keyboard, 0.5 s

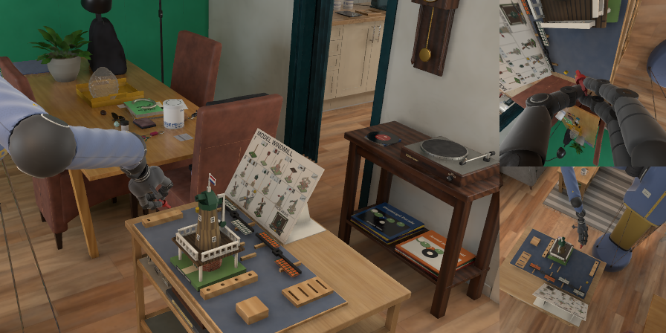R -259 900 1579, 17 78 60, -80 46 -38, 0, tips 0 -9 175, 15 10 178, -15 4 176. Base. Camera 1126, 2 44 90, 100 -4 0

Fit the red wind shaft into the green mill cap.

> d37 r57 s103 i3 q8 l27 index 0 -1 0 middle 0 -1 1
